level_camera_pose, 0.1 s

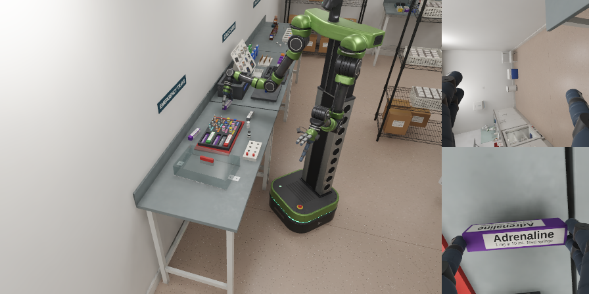R 26 1296 2272, 0 100 0, 44 0 90, 125, tips 0 -72 146, 12 70 147, -12 70 147. L 398 1046 1316, -58 33 -74, 22 94 24, 126, tips 0 75 145, 12 -74 147, -12 -74 147. Base. Camera 1364, -1 61 79, 100 2 0
R507824818500600500544500590125t500500500i500500500m500500500 L599761579442533426522594524126t500500500i500500500m500500500 B500500500

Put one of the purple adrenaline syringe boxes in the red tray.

R504814806500600500543500590110t500509503i500493502m500492502
